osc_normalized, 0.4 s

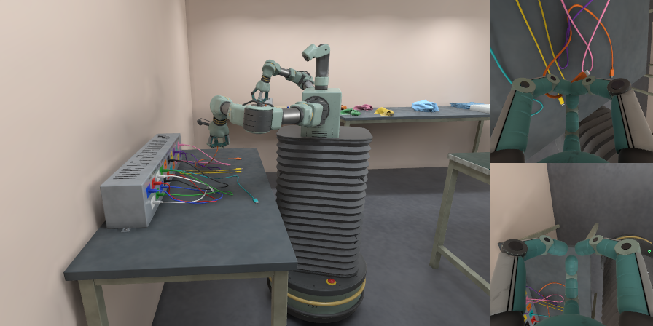R 423 -412 267, 35 -13 -93, -87 31 -38, 13, tips 0 -14 132, 12 7 132, -13 8 133. L 484 228 139, 28 -46 -84, 45 -71 54, 0, tips 0 5 131, 6 -3 132, -7 -3 132. Base. Camera 11 1543 487, 24 -92 -30, -97 -24 -2

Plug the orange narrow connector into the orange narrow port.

[0.000, 0.000, 0.000, 0.000, 0.000, 0.000, 0.82, 0.000, 0.000, 0.000, 0.000, 0.000, 0.000, 0.000, 0.000, 0.000, 0.220, 0.106, -0.047, -0.016, -0.008, 0.458, 0.75, 0.000, 0.000, 0.000, 0.000, 0.000, 0.000, 0.000, 0.000, 0.000, 0.000, 0.000, 0.000]
